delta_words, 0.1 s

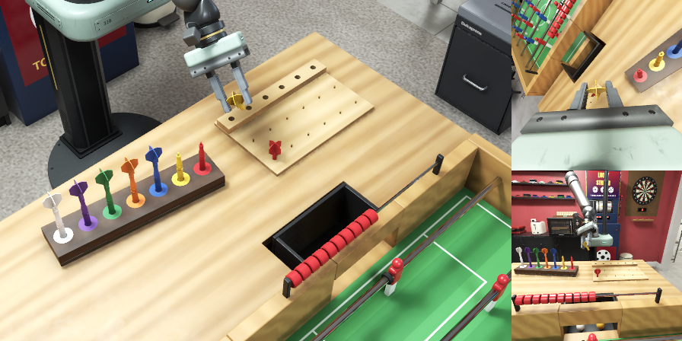R -22 955 992, 39 73 -57, -90 43 -8, 33. Base. Camera 1130, 1 76 65, 100 -1 0

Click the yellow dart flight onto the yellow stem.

R left 49 up 3 near 34 tipnear 7 ccw 11 tipleft 9 close 10 B500500500
